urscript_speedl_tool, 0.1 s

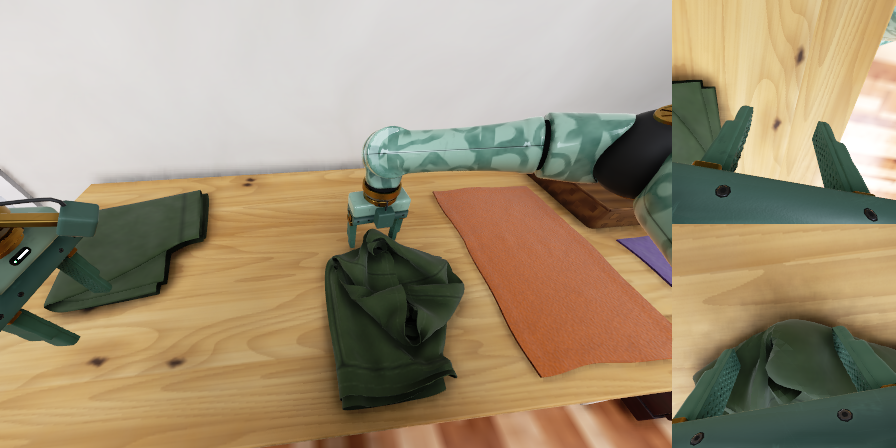R 81 409 354, -1 100 -1, 98 1 22, 85. L -311 284 130, -1 100 0, 7 0 -100, 55. Base. Head -6 46. Camera 1236, 0 72 70, 100 0 0

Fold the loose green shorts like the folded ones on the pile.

speedl(in_tool([-0.001, 0.001, 0.058, 0.00, 0.00, 0.00]), a=5) # right
rq_move(59) # right
speedl(in_tool([0.000, 0.000, 0.000, 0.00, 0.00, 0.00]), a=5) # left
rq_move(127) # left
set_base([0.000, 0.000, 0.00])
set_head([0.00, 0.00])
